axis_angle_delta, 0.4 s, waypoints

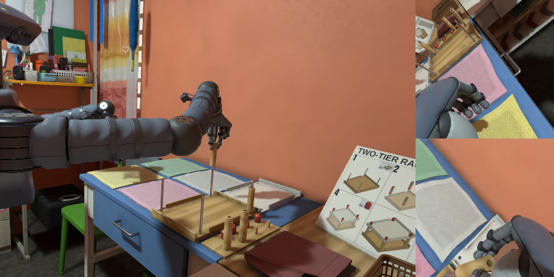R 710 -110 212, 0 0 -100, 94 35 0, 13, tips 15 30 124, 24 55 125, 6 60 126, -10 43 56, -22 41 51. L 489 245 102, 0 0 -100, -4 100 0, 50, tips 15 -15 124, 21 -79 125, 4 -79 125, -12 -80 122, -28 -82 109. Base. Camera -44 -883 432, 67 72 -18, 74 -67 7

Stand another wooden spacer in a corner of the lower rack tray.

right position: 0.2 0.2 -0.5; rotation: -0.99 0.17 0.01 1.4; gripper: 0.0; thumb: 0.1 1.4 -0.4; index: -0.1 -0.6 -0.2; middle: 0.0 -0.8 -0.3; ring: 0.0 0.0 0.0; little: 0.0 0.0 0.0
left position: 0.0 0.0 0.0; gripper: 5.0; thumb: 0.0 0.0 0.0; index: 0.0 0.0 0.0; middle: 0.0 0.0 0.0; ring: 0.0 0.0 0.0; little: 0.0 0.0 0.0
base: 0.0 0.0 0.0
